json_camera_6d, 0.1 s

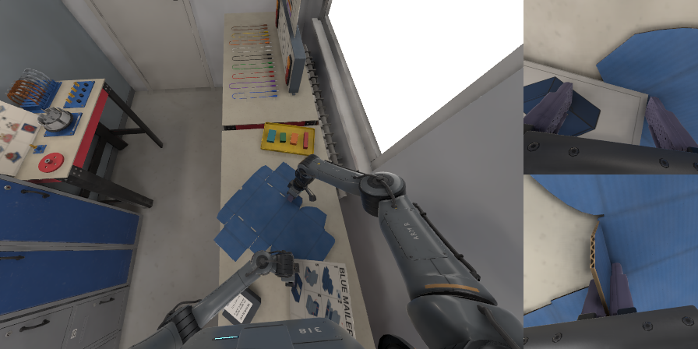R 156 127 930, -19 60 78, -65 52 -55, 6. L 130 425 780, 26 52 81, 4 -85 53, 94. Base. Head -4 67. Camera 925, 0 -39 -92
{"right": {"position": [0.156, 0.127, 0.930], "rotation": [0.738, 0.609, -0.291, -0.649, 0.522, -0.554], "gripper": 0.006}, "left": {"position": [0.130, 0.425, 0.780], "rotation": [-0.965, 0.106, 0.239, 0.039, -0.847, 0.531], "gripper": 0.094}, "base": [0.000, 0.000, 0.000], "head": [-0.072, 1.174]}

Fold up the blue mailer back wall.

{"right": {"position": [0.156, 0.119, 0.937], "rotation": [0.734, 0.624, -0.268, -0.654, 0.543, -0.526], "gripper": 0.000}, "left": {"position": [0.129, 0.447, 0.775], "rotation": [-0.966, 0.089, 0.242, 0.066, -0.822, 0.566], "gripper": 0.094}, "base": [0.000, 0.000, 0.000], "head": [-0.072, 1.174]}
